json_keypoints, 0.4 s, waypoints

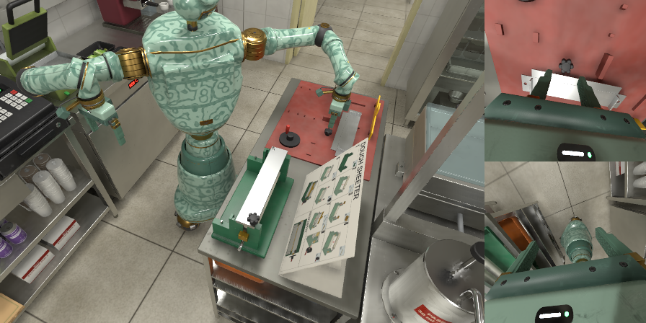R 359 -358 1140, 0 0 -100, -77 -64 0, 110. L 367 502 963, 1 0 -100, -71 70 0, 50. Base. Camera 1132 -193 1780, -62 23 -75, 33 94 1
{"right": {"points": [358.8, -357.5, 1260.2, 408.7, -315.9, 1140.2, 309.2, -399.5, 1140.2]}, "left": {"points": [366.3, 501.9, 1082.6, 342.3, 526.3, 962.4, 391.7, 477.3, 962.7]}, "base": [0.0, 0.0, 0.000]}

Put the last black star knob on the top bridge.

{"right": {"points": [359.0, -357.7, 1260.1, 408.9, -316.1, 1140.0, 309.4, -399.8, 1140.1]}, "left": {"points": [366.6, 502.5, 1068.4, 342.2, 526.7, 948.3, 392.3, 478.4, 948.6]}}
